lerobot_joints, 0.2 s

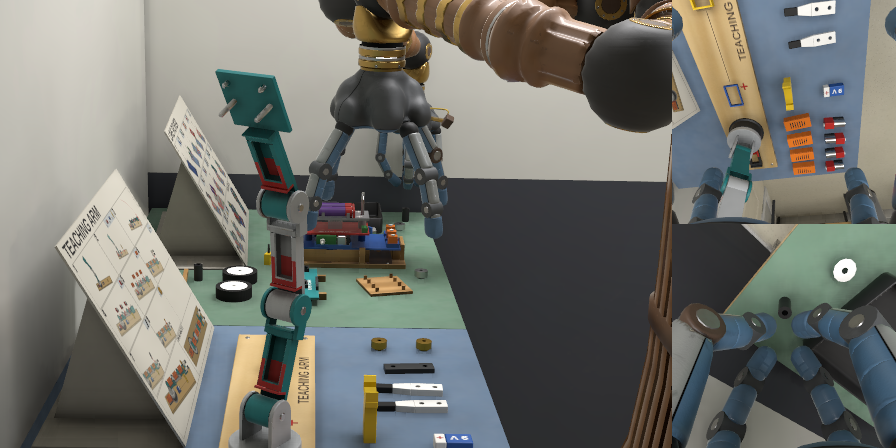R joints 1 92 110 114 -83 -72 -116, 396 -655 97, 0 0 -100, 100 0 0, 26, tips 0 -23 179, 23 0 179, 0 23 179, -23 0 179. L joints 76 88 -81 135 95 -98 98, 480 332 287, 0 0 -100, -78 -63 0, 195, tips 0 110 179, 110 0 179, 0 -110 179, -110 0 179. Torso joints 391. Base. Camera 506 1751 652, 2 -96 -27, -100 -2 2
{"right_j1.pos": 1.1, "right_j2.pos": 91.5, "right_j3.pos": 109.8, "right_j4.pos": 114.2, "right_j5.pos": -83.0, "right_j6.pos": -71.6, "right_j7.pos": -116.3, "right_grip.pos": 13, "right_thumb_x.pos": 0.0, "right_thumb_y.pos": -22.7, "right_thumb_z.pos": 178.6, "right_index_x.pos": 23.1, "right_index_y.pos": -0.4, "right_index_z.pos": 179.0, "right_middle_x.pos": 0.4, "right_middle_y.pos": 22.7, "right_middle_z.pos": 178.9, "right_ring_x.pos": -23.1, "right_ring_y.pos": -0.3, "right_ring_z.pos": 179.0, "left_j1.pos": 75.5, "left_j2.pos": 88.2, "left_j3.pos": -80.7, "left_j4.pos": 134.9, "left_j5.pos": 95.2, "left_j6.pos": -97.5, "left_j7.pos": 98.4, "left_grip.pos": 100, "left_thumb_x.pos": 0.0, "left_thumb_y.pos": 109.8, "left_thumb_z.pos": 178.8, "left_index_x.pos": 109.8, "left_index_y.pos": 0.0, "left_index_z.pos": 178.8, "left_middle_x.pos": 0.0, "left_middle_y.pos": -109.8, "left_middle_z.pos": 178.8, "left_ring_x.pos": -109.8, "left_ring_y.pos": 0.0, "left_ring_z.pos": 178.8, "t1.pos": 391.4, "forward.pos": 0.0, "left.pos": 0.0, "turn_left.pos": 0.0}

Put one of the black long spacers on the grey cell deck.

{"right_j1.pos": 1.1, "right_j2.pos": 91.2, "right_j3.pos": 110.0, "right_j4.pos": 114.1, "right_j5.pos": -82.5, "right_j6.pos": -71.4, "right_j7.pos": -116.3, "right_grip.pos": 13, "right_thumb_x.pos": 0.0, "right_thumb_y.pos": -23.1, "right_thumb_z.pos": 178.6, "right_index_x.pos": 23.1, "right_index_y.pos": -0.4, "right_index_z.pos": 179.0, "right_middle_x.pos": 0.3, "right_middle_y.pos": 23.0, "right_middle_z.pos": 178.9, "right_ring_x.pos": -23.6, "right_ring_y.pos": -0.3, "right_ring_z.pos": 179.0, "left_j1.pos": 75.5, "left_j2.pos": 88.2, "left_j3.pos": -80.7, "left_j4.pos": 134.9, "left_j5.pos": 95.2, "left_j6.pos": -97.5, "left_j7.pos": 98.4, "left_grip.pos": 100, "left_thumb_x.pos": 0.0, "left_thumb_y.pos": 109.8, "left_thumb_z.pos": 178.8, "left_index_x.pos": 109.9, "left_index_y.pos": 0.0, "left_index_z.pos": 178.8, "left_middle_x.pos": 0.0, "left_middle_y.pos": -109.9, "left_middle_z.pos": 178.8, "left_ring_x.pos": -109.8, "left_ring_y.pos": 0.0, "left_ring_z.pos": 178.8, "t1.pos": 391.3, "forward.pos": 0.1, "left.pos": -0.1, "turn_left.pos": 0.0}
